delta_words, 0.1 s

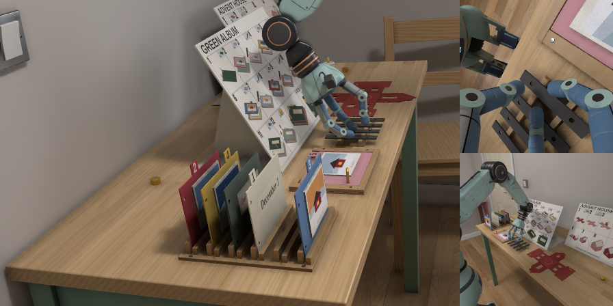R 213 462 1304, 54 82 -20, -77 57 28, 31, tips 0 -24 147, 20 12 147, -20 12 147. Base. Camera 503, -4 35 93, 99 11 0

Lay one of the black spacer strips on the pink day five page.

R left 1 down 7 near 1 tipaway 0t500500500i500500500m500500500
